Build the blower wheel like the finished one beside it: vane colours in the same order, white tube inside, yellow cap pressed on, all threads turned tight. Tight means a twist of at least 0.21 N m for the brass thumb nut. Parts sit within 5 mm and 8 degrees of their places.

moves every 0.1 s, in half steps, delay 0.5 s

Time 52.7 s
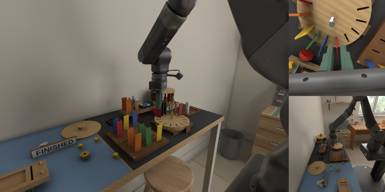C516 R521556410500600500467500406013e541428352

R441498389500446500500
R441498389500446500500
R443500388500446500500
R442502390498446501500
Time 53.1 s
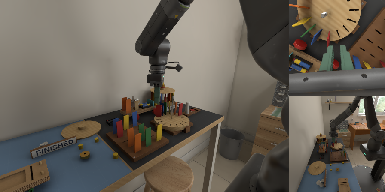C516 R517547403500600500485500401013e543423345

R448508401498448501500
R456518417498452501503
R474526446498464501500
R490528476498476501500
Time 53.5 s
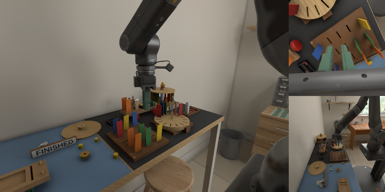C516 R505546380501600500525500403016e540419331

R498518496
R501506502
R503500501501500502500
hold
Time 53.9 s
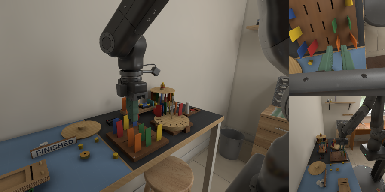C516 R494549360501600500559500419016e536418321

hold
hold
hold
hold
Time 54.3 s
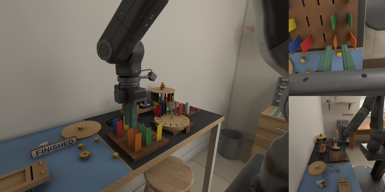C516 R493552359500600500564500424019e533419321

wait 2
R500514500
R500528500
R503534501
R503532501500500500481
R502520499
hold
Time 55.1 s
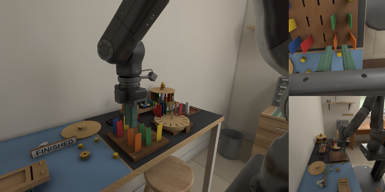C516 R493553359500600500565500424019e533419321

hold
R502496499
R502484499
R502466499
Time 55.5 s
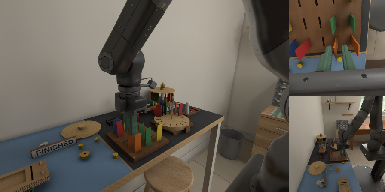C516 R493560359500600500564500424019e528422324

R502438499500508500500
R504412503500516500500
R513402516500522500500
R525408534500528500500
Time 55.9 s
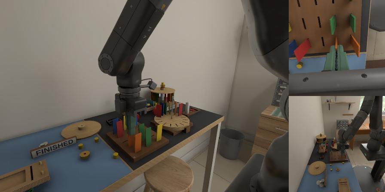C516 R493560359500600500564500424002e527423324

R541440564500528500500
R554476589499526498500
R560496602499526498500
R561498603502526499500
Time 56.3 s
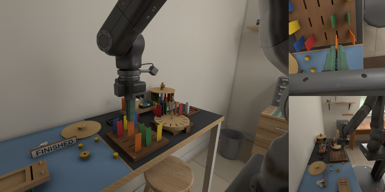C516 R494545360500600500558500419002e537417319

R562498601502524499500
R561502599502524499500
R554522589502528499500
R545544571502528499500
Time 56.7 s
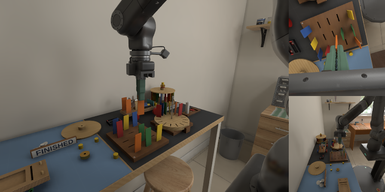C516 R503534375500600499541499409002e547414320

R526562541502522499500
R509568513502514499500
R502558499
R501540497
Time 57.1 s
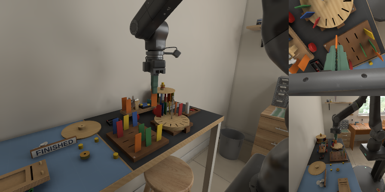C516 R516534397500600500522500403002e548416331

R501520497501500502500
hold
hold
hold
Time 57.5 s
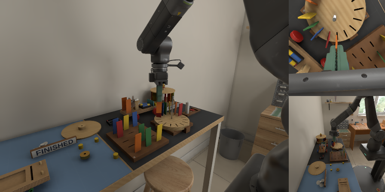C516 R520548404501600500508500400002e545422343

hold
hold
R498498496
hold
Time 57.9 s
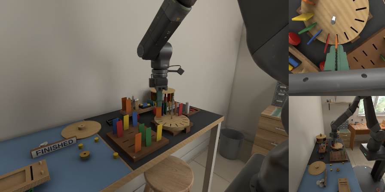C516 R520551404500600500508500400002e543424346

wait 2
R502504499
R501510497
R501512497
R501510497
R502506499
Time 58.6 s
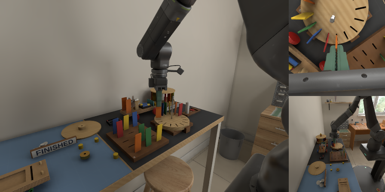C516 R520551404500600500508500400002e543424346

R502504499
R499502498
R499500498
hold
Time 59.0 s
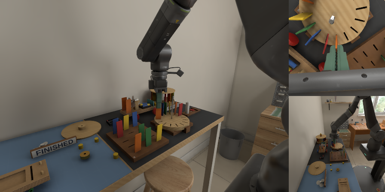C516 R520554404500600500508500400002e542425347

hold
R502506499
R502512499500500500511
hold
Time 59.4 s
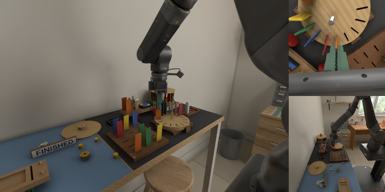C516 R520555404500600500508500400002e541425347

hold
R501498497
R501496497
R499486498
R500472496500498500500
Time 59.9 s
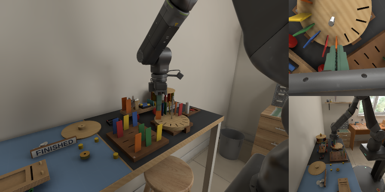C516 R520556404500600500508500400004e541426348

R501456484500488500500
R498448467500476500503
R496462432500466500500
R493486402500460500504
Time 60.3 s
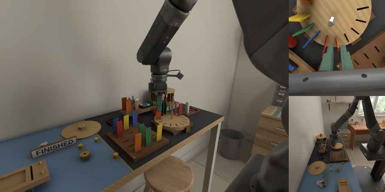C516 R520556404500600500508500400013e541426348

R493498388500456500500
R494502390500458500500
R494510404500460500500
R496522423498462501500
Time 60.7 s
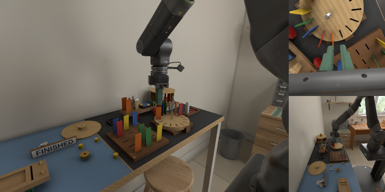C516 R519547399500600500520500402013e544422342

R499528455498472501500
R500526482498484501500
R501514497
R502504499500498500500
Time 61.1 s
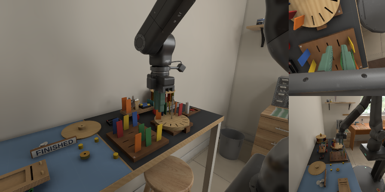C516 R518547376500600501550501413017e547416328

hold
hold
R500514500
R500528500
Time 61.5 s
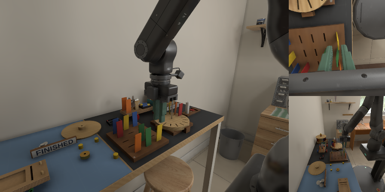C516 R517552368500600500564500424017e545415325

R500534500
R500532500500500500483
R502520499
hold
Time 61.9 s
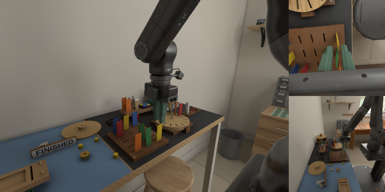C516 R517553368500600500565501424017e544416325

hold
R502496499
R500484500
R500464500
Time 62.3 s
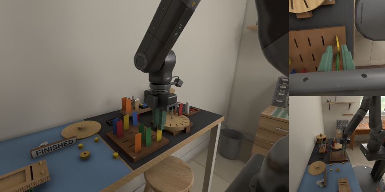C516 R517560368500600500565500424015e539419330

R502432499500504500500
R504408503500508500500
R506402524500512500500
R508412550500514500500
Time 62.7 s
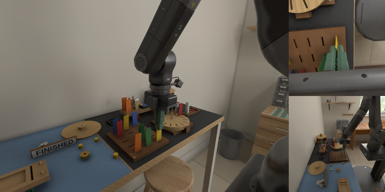C516 R517559368500600500565500424002e539419330

R513444584499512498500
R516480607499512498500
R518514611500512500500
R516538595502512499500
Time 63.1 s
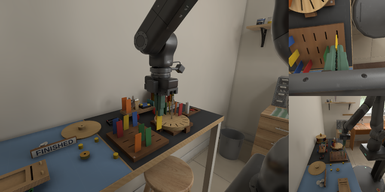C516 R518544369500600500562501421002e549414322

R509560556502510499500
R503572519502508499500
R502562499
R500542496
